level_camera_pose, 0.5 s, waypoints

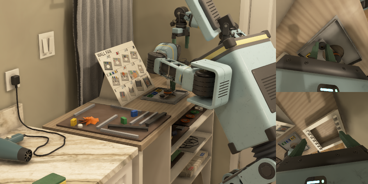R 256 492 2605, 0 100 0, 69 0 72, 110. L 195 669 2360, 1 100 0, 15 0 -99, 22. Base. Camera 706, 0 28 96, 100 0 0
R564623901500600500569500572110 L549667840501600500515500401022 B500500500

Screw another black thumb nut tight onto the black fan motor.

L549667840501600500414501449000
